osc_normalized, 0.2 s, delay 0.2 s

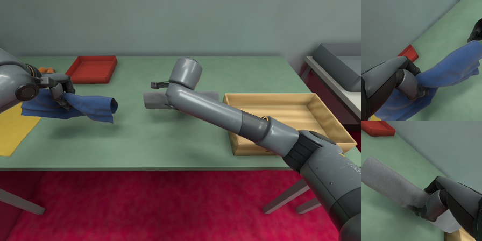R 622 3 95, 3 0 -100, 100 -1 3, 5, tips 16 26 123, 24 48 124, 6 48 124, -15 70 120. L 555 376 149, -1 0 -100, -100 4 1, 10, tips 16 -25 124, 24 -53 126, 6 -50 126, -13 -49 122. Base. Head 0 49. Camera 129 0 536, 66 0 -75, 0 -100 0

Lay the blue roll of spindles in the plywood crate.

[0.025, 0.002, -0.016, -0.001, -0.018, -0.001, 1.00, 0.000, 0.000, 0.000, 0.000, 0.000, 0.000, 0.000, 0.000, 0.000, 0.000, 0.000, 0.000, 0.000, 0.000, 0.000, 0.000, 0.000, 0.000, 1.00, 0.000, 0.000, 0.000, 0.000, 0.000, 0.000, 0.000, 0.000, 0.000, 0.000, 0.000, 0.000, 0.000, 0.000, 0.000, 0.000, 0.000]
